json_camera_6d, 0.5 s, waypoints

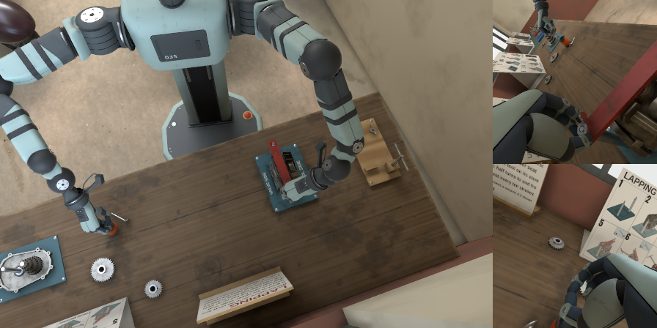R -402 174 1238, 39 24 89, 10 95 -30, 0, tips 14 33 90, 17 42 91, 6 37 57, -8 35 51. L 137 83 1221, 3 31 95, 94 -32 8, 8, tips 13 -29 104, 20 -53 105, 5 -46 104, -8 -34 50. Base. Camera 1335, -2 -31 -95
{"right": {"position": [-0.402, 0.174, 1.238], "rotation": [0.916, -0.207, -0.344, 0.103, 0.949, -0.298], "gripper": 0.000, "thumb": [0.014, 0.033, 0.090], "index": [0.017, 0.042, 0.091], "middle": [0.006, 0.037, 0.057], "ring": [-0.008, 0.035, 0.051]}, "left": {"position": [0.137, 0.083, 1.221], "rotation": [-0.327, -0.897, 0.297, 0.945, -0.319, 0.076], "gripper": 0.008, "thumb": [0.013, -0.029, 0.104], "index": [0.020, -0.053, 0.105], "middle": [0.005, -0.046, 0.104], "ring": [-0.008, -0.034, 0.050]}, "base": [0.000, 0.000, 0.000]}

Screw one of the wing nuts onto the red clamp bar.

{"right": {"position": [-0.403, 0.174, 1.238], "rotation": [0.915, -0.208, -0.345, 0.103, 0.949, -0.298], "gripper": 0.000, "thumb": [0.015, 0.036, 0.089], "index": [0.017, 0.040, 0.090], "middle": [0.006, 0.037, 0.057], "ring": [-0.008, 0.035, 0.051]}, "left": {"position": [0.137, 0.080, 1.211], "rotation": [0.206, -0.933, 0.294, 0.978, 0.191, -0.081], "gripper": 0.000, "thumb": [0.013, -0.030, 0.103], "index": [0.020, -0.052, 0.105], "middle": [0.005, -0.046, 0.103], "ring": [-0.008, -0.033, 0.049]}, "base": [0.000, 0.000, 0.001]}
